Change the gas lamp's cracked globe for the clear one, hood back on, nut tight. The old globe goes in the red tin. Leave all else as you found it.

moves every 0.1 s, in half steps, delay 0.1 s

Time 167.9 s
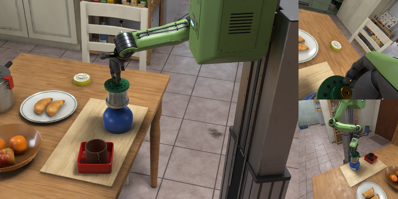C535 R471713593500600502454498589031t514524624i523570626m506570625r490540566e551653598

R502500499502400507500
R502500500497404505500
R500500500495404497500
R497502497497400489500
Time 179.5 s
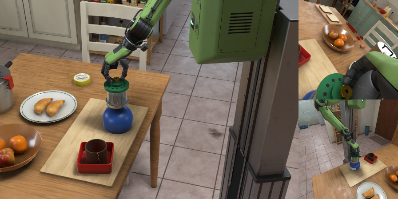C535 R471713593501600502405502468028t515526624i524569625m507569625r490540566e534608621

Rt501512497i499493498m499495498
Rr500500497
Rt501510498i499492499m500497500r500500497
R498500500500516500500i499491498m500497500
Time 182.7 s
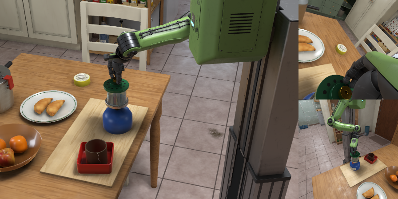C535 R471713593500600501461499592033t515523624i524571625m506570625r490540566e550655596

Rt500507500i500494500m500493500r500500501
Rt500502501i500491501m500496501
R498500500500500500500t500495501i500498501m500497501r500500501
Ri500495500m500501500
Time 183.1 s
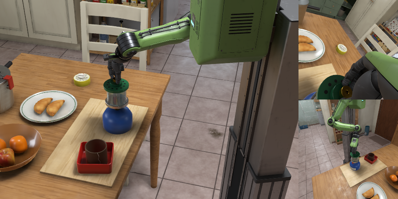C535 R471713592500600501461499592022t515527625i524563626m506564626r490540567e550655596

R500502500t502518495i499493497m500492497r500500498
Rt504536486i498485494m499485493r500500497
Rt505541481i497482492m499482491r500500497
Rt504532486i497485494m499486493r500500497
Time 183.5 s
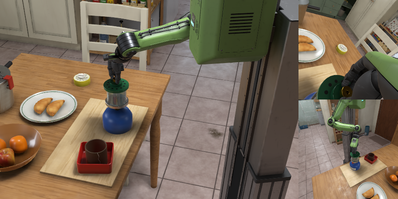C535 R471713592500600501461499592016t515530624i524561625m505562624r490541564e550656596

R500502500500502500500t504532486i497484494m500485493r500500497
R500506500498506500500t504533486m500484493r500500497
R500506500498516500500t505537483i497481492m500483492r500500497
R500506502498530500500t505540480i497479491m500481491r500500497
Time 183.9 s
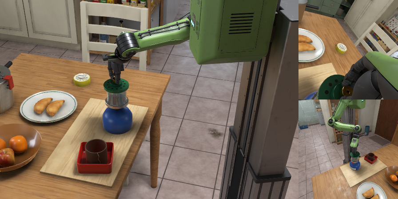C535 R471713592500600500466500594016t515531624i523561625m505562624r490541560e549657594

R500508502496542499500t506541479m500480490
R500508502496548499500t505540480r500501497
R500508502498542500500t506535484i495484493m500483492
R500508502498528500500t507534485i494485494
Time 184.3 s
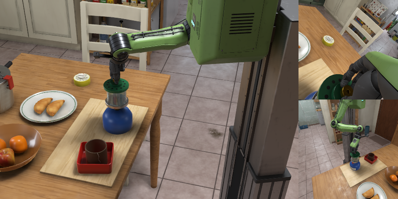C535 R470714592499600498496502600014t512531624i526559624m504562624r490541557e543662589

R501508502500516500500t507532486i495486494r500501499
R501508502500510500500t508532487m499485494r500502499
R501508502498510500500t508531487i497486495m498484493
R500508500498510500500
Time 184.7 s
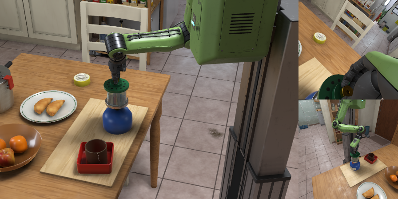C535 R471714592499600499506502600016t513530624i525560624m506563624r490543555e541663587

R501508502500510500500m499485493
R501508502500510500500i496485494m500484493
R501508502500508500500t507533486i496484494
hold
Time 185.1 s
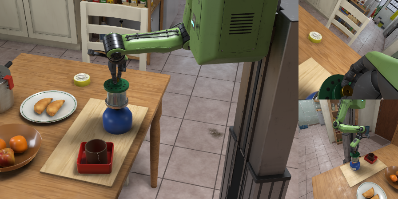C535 R470714592498600499512501599016t514530624i525560625m506562624r490543555e540664587

hold
R502504500t505525491i497488496m500488495
R504502501500498498500t502509498i499496499m500496499
R503500503500488498500t499499500i500501500m500501500
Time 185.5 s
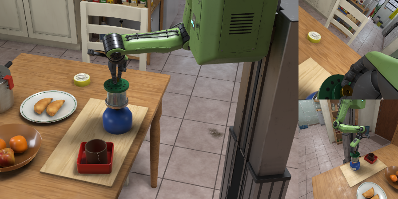C535 R471713592498600499512501599017t515530624i525561625m506562625r490543555e540664587

R501498502500476498500t499498500i500502500m500502500
R501498502500462498500t499498500i500503500m500504500
R502498500502450499500t500497500i500504500m500504500
R500498500502442499500t500493499i500508500m500507500r500498504
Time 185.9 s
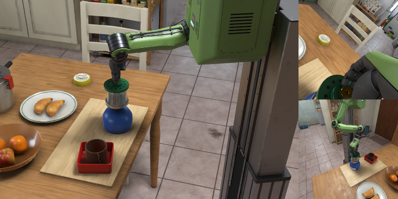C535 R471713592500600500485500599024t514525624i525564625m506566625r490543555e545660591

R500500498504438501500t501497499i499504500m500502500r500497506
R499500498504446501500t501500500r500498507
R499500498504460501500t501505500i499496500m501497500r500499507
R499500498502478500500t500511501m501496501
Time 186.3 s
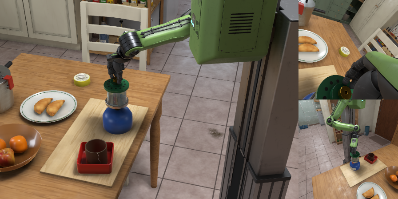C535 R471713592500600503449498586029t515524624i524568625m506568625r490541563e552652599

Ri500496500
Rt500498500i500496500m500496500
R500502500500500500500i500496500m500495499
R500502502t501504499i500501500m500499500
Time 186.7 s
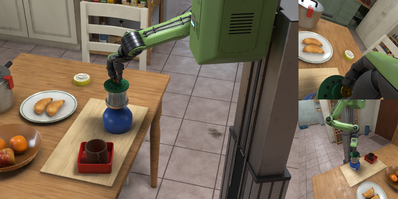C535 R471713592500600503446497584022t515526625i524563625m507564625r490540566e552651600

Rt502523494i499493498m499492497r500500499
Rt504539485i497485494m499485493r500500497
R500500498500502500500t505545478i497480492m499480490
R500504502498504500500t506546475i497478490m499479488r500500497
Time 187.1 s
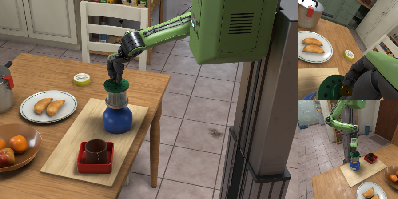C535 R471713592500600503446498584016t516531624i524563625m507562625r490541563e552651599

R498508501498510500500r500500497
R498508501496528499500t505542477i496480491m498480489
R497508503496546499500t505539481i494482493m499482491r500500497
R497508505496556499500t506535484i494484494m498484493
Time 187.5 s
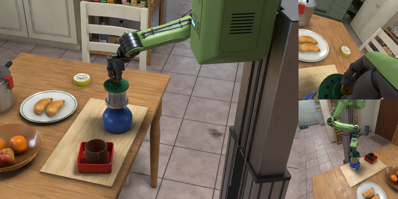C535 R471713592500600500463500593015t512532624i527561624m509564625r490541560e549656595

R499508504496562499500t508532486i495486495m496484493r500501497
R503510505498564500500t510525490i497489496m500485494r500501497
R503510505498560501500t510526490i497488496
R503510505500538500500t509528488i496487495m500484493r500501499
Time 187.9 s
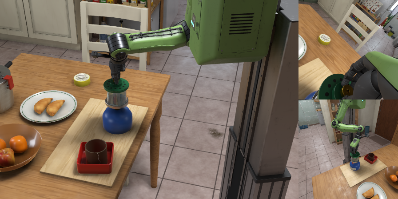C535 R471713592498600499506501600016t513532624i525562625m505563625r490542557e541663587

R501510502t508532486i496485494m500484493
Rt508534485i497483494m500483493r499502499
Rt508538481i497480492m500482491
Rt506531487i497484495m500485494
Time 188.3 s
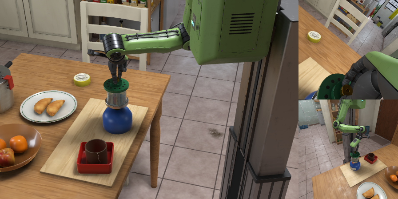C535 R471713592499600499512501599016t515532624i525563625m506562624r489543556e540664586

R501506504t501511497i498495499m500495498r501499501
R501502504500498500500t499499500i499501500m500501500
R501500504500490498500t499498500i500502500m499503500
R501498504500478498500t499498500i500504500m499504500
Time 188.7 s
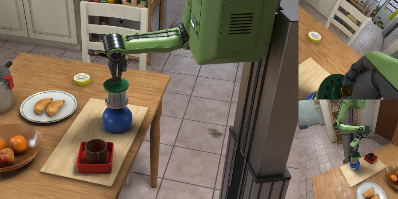C535 R471713592499600499509501600020t515529624i524564625m506564625r490542556e541663587

R501498502500462498500t500497499i500504500m500505500
R500498500502448499500t500493499i500507500m500506500r500499504
R500498500502440499500t500493499i500504500r500499505
R500500500504438501500t500498500i500500501m501500500r500499505
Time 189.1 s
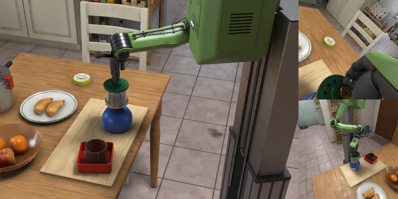C535 R471713593501600501474500597033t515522624i524571625m505570624r490542560e547658593

R500500498504446501500t500502501m501499501r500499505
R499500498502460500500t500504501i500497500m501498501r500499505
R499500498502478500500t500511501i500493500m500491501
Rt500508500m500495500
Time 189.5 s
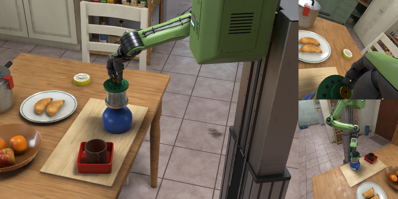C535 R471713593500600503446497584026t515525625i524567626m506567626r491540566e552651600

Rt500503500i500494500m500494500
Rt501506498i499497499m500498499
Rt503521493i498491497m499490496r500500498
Rt505536485i497484494m499484492r500500497
Rt507545476i497479490m499480489
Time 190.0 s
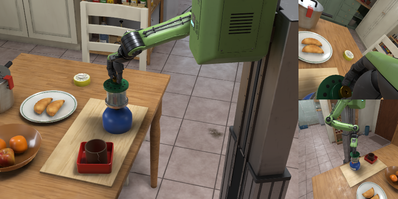C535 R471713592500600503446497584018t514529624i524563625m506561625r491540565e552651600

R498500500t507545476i497478490r500500497
R498504500498504500500i496476490m499481490r500500497
R496508499498510500500t508541478i494477490m498483491
R496508499496528499500t510537482i493480492m498484493r500500497
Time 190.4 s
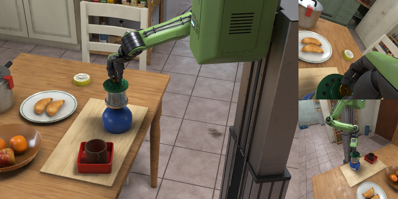C535 R471713593500600503448498585012t510533623i527561625m507559624r491540561e552652599

R496508501496544499500t512532486i495483494m500487494
R497508503494556499500t513525491i500485495m503495498r499501497
R498510501496562499500t512524491r499501497
R498510501496564501500t511523492i498487496m501495498
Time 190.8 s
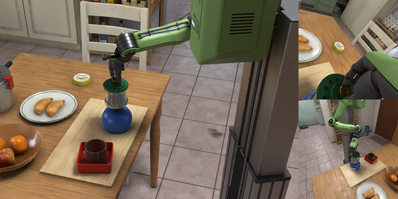C535 R471713592500600500478500598013t510532623i524563625m505557623r490541558e546660591

R498510501498560501500t511522492m501496498r500501499
R497510503498540500500t512521493r500502499
hold
R497510503t513523492i496487496m500495498
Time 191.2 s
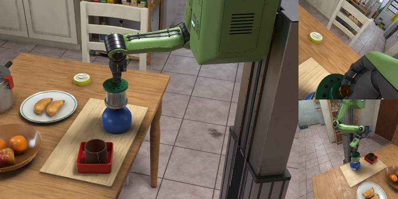C535 R471713592498600499512501599013t510532623i525562625m506558623r490543556e540663587

Rt513525491i496486495m499494498
Rt513526490i496485495
Rt510521493i497488496m500495498
R495506503t503507498i499496499m501499499
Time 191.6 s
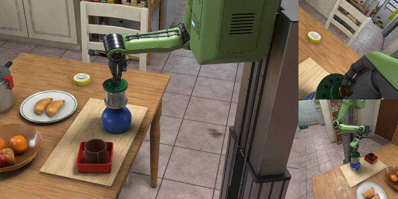C535 R471713592498600499512501599013t511531624i525563625m505557623r490543556e540663587

R493502502500500498500t500499500i500501500m501502500
R493500502500492498500t500498500i500502500m500503500
R493498502500482498500t500497500i500504500m500504500
R494498501500472500500t501497500i500505500m500504500
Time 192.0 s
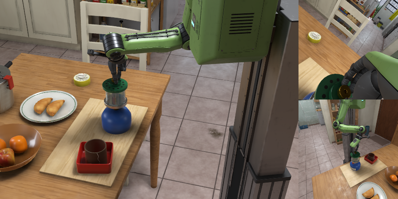C535 R470713592499600499508501600019t509528624i525564625m506560624r490543556e541663588

R496498499500462500500t504493500i500507500m500511501r500498504
R500498498502456499500t506494500i499505500r500497506
R500500498502454499500t505499500i499500500m500504501r500498507
R500502498502460500500t502503500r500499506
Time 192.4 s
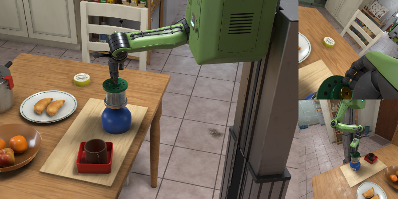C535 R470713592500600500479500598034t514521624i524571625m506570624r490541560e546659593

R499500498502470500500t501505501i500497501m500497501r500500505
R499500498502484500500t500511500i500491500m500491500
R500500498500494500500t501511498i499495499m500495499r500500501
Rt502527491i498487496m500488495r500500497
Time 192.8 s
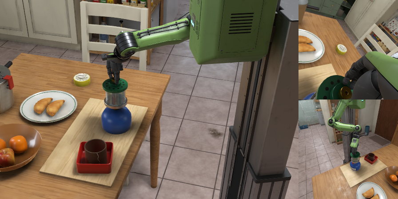C535 R470713592500600501461499592022t515527625i524565626m506564625r490541566e549656595

Rt505540480i497483492m499484491
Rt505542477i497480491m499482490
R500500502500502500500t505542477i497478491m499480490r500500497
R500504502500506500500t505541478i497477491
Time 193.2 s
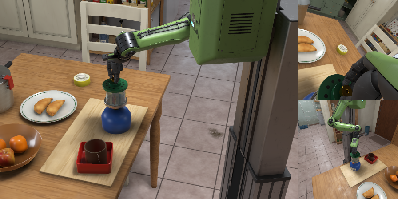C535 R470713592500600501461499592016t515532623i523563624m505562623r490540563e549656595

R500508502498510500500r500500497
R500508502498524500500i495476490m504486493r500501497
R499508506496536499500
R496508507496546499500t506538479i493478490m504488494r500501497
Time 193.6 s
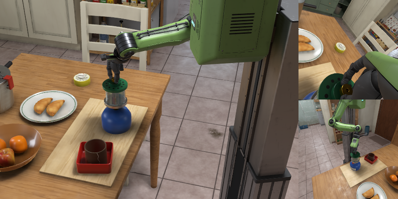C535 R470713592500600500472500596012t514533623i528562624m503558622r490541559e546659592

R497508505498548500500t506536481i492480491
R497508505498536500500t507534484i493481493m501488495r500501498
R499508506500520500500t508533485i496482493m501488495
R499508504500512500500i497480492r500501499
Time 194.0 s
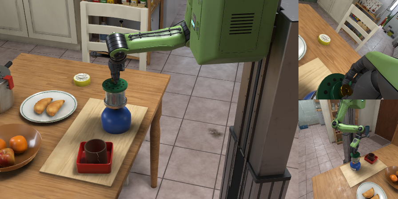C535 R470713592499600499500501600014t512532623i524563625m505560623r490542556e542663588

R497508503498512500500m500489495
R497508503498512500500t509532486i496481493m500490496
R497508503500510500500
R497508503500510500500
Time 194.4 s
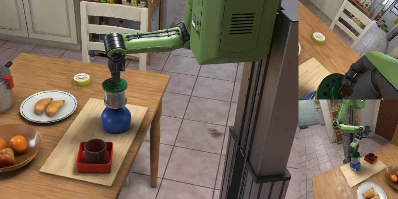C535 R470713592499600499507501600014t512532623i524563625m506560623r490543556e540663587

R497508503500510500500t510533485
hold
hold
R497504503t509526490i498485495m500492497
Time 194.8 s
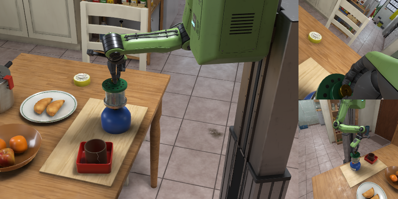C535 R470713592499600499511501599015t511532623i524563625m506560623r490543556e539664586

R495502503t503509498i499495499m500497499
R495500505500494498500t500499500i500501500m500501500
R493498502500484498500t500498500i499502500m500502500
R495498503500472500500t500498500i500504500m500503500
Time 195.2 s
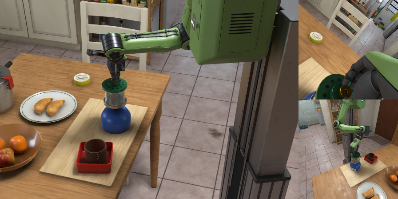C535 R469713592500600499506501600020t511528624i524564625m506562624r490543556e540663587

R498498501500462500500t500498500i500505500m500504500
R498500500502456500500t503493500i500507500m500510501r500498504
R500500498502454499500t504496500i500501500m500505501r500499505
R500500498502460499500t504498500m500502501r500499505
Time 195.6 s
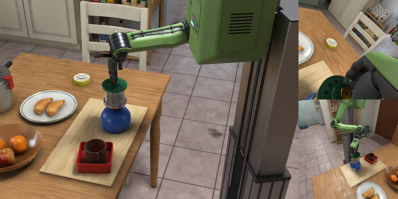C535 R469713593500600500475500597032t513522624i524570625m506570624r490541559e546659592

R500500498502470500500t502505500i500497500m500497501r500499507
R500502498502484500500t501511500i500496500m500491500
R500500500500494500500i500496500m500496500
Rt500498500i500496500m500495500
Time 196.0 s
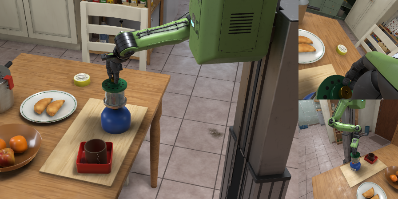C535 R469713592500600501461499592022t515528625i524566625m506563625r490540565e548656595

Rt500497500i500496500m500499500
Ri500496500m500501500
Rt501511498i499497499m500496498
Rt503528491i498490496m500489495r500500498
